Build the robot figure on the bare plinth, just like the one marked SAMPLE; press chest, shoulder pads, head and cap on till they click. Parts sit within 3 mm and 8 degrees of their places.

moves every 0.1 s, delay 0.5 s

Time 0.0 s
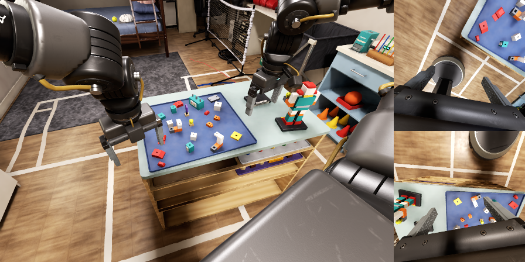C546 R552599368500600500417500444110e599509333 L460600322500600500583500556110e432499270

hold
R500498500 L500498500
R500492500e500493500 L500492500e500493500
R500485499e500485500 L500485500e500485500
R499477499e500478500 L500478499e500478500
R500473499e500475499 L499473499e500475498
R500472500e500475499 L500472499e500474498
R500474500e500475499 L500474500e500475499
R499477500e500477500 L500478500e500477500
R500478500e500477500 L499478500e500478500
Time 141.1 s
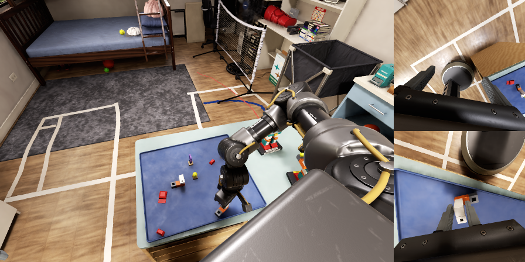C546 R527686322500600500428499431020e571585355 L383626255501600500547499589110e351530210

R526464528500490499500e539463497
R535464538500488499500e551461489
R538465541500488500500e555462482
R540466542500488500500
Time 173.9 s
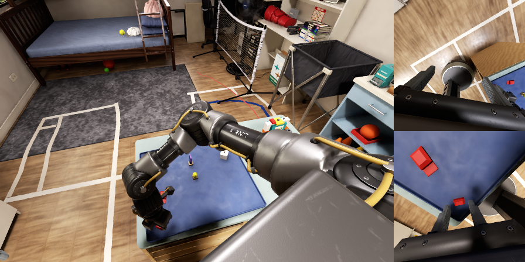C546 R462691304500600500592500460042e501593340 L383626255501600500547499589110e351530210

R500501500500500500460
hold
R500498500
R500488500
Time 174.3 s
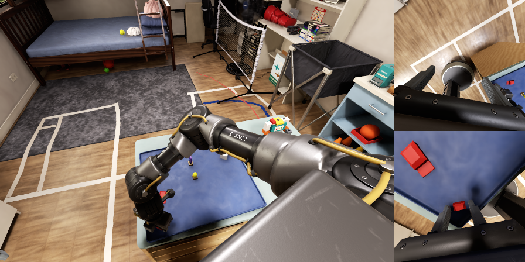C546 R462695304500600500592500460040e501595339 L383626255501600500547499589110e351530210

R502476502
R513466510500503500500
R526463520500506500500
R539468530500508500500
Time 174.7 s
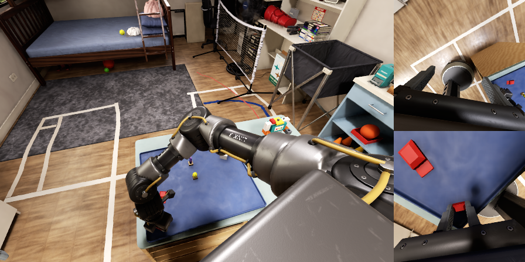C546 R462695304500600500592500460027e501595339 L383626255501600500547499589110e351530210

R547475535499508500500e550477530
R551480537499509500500e557477528
R552481538500509499500
R551482538500509499500
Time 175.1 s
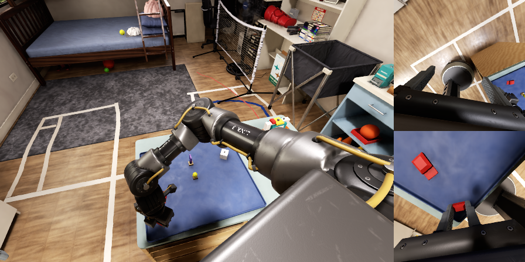C546 R467684308500600500590500456027e507588346 L383626255501600500547499588110e352530210

R550482538500508500500
R550482537500508500500
R551481538500508500500
R551482537500508499500e565476499
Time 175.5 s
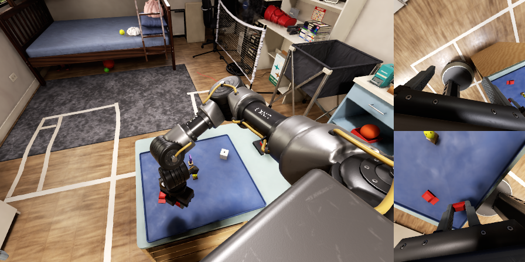C546 R486674322500600500584500446027e528579357 L383626255501600500547499589110e351530210

R551482537500508500500
R551482538500509499500
R550482538500509500500
R550482538500508500500
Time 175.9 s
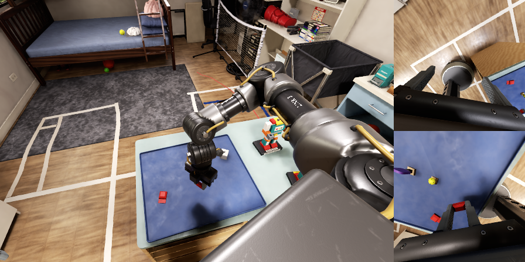C546 R506667338499600500577500436027e556571361 L383626255501600500547499588110e351530210

R550482538500508500500
R550482537500508499500
R551482538500509499500e535488481
R550481538501509499500e529489482
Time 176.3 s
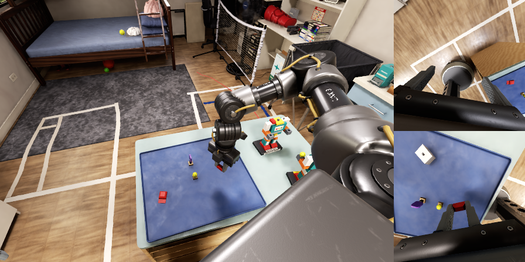C546 R527659353500600500569500428027e581563356 L383626255501600500547499589110e351530210

R550482538501509500500e525491483
R550482537500508500500
R550482537500508499500
R551481538500508499500
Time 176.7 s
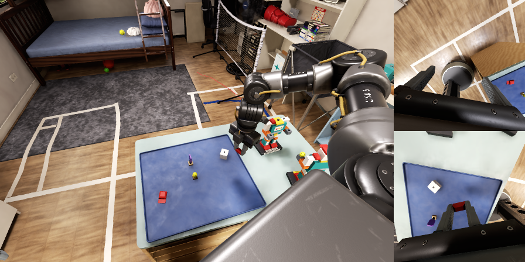C546 R547652368500600499560500420027e599558348 L383626255501600500547499589110e351530210

R550482538501508499500
R551482539501509499500
R549484538501509499500e487491509 Le500499500
R546490535500508499500e479492515
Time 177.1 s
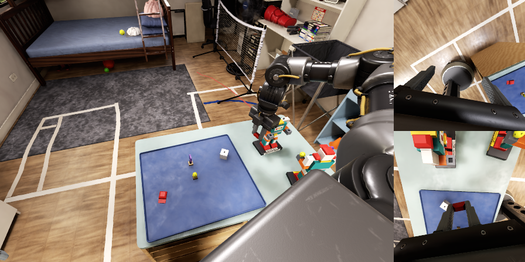C546 R570644385499600499549500413027e607555342 L383626255501600500547499588110e351530210

R540498532501506499500e474497517
R528509522501505499500
R515516513501504499500
R506514506
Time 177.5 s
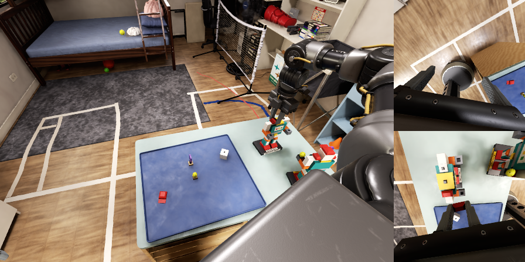C546 R588638398499600499539500408027e606553343 L383626255501600500547499589110e351530210

hold
hold
hold
hold
